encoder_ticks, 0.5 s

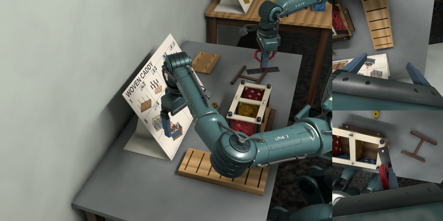R joints 117 26 -101 100 -67 88 25, 423 -69 189, 1 -1 -100, 73 -68 2, 8. L joints 130 70 -113 98 105 -103 27, 418 398 214, 0 0 -100, 0 100 0, 110. Torso joints 280. Base. Camera -171 993 954, 57 -52 -63, -72 -69 -8
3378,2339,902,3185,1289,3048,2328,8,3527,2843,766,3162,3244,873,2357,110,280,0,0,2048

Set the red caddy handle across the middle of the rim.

3393,2138,891,3103,1338,2985,2653,0,3526,2844,766,3164,3244,875,2357,110,281,0,0,2048
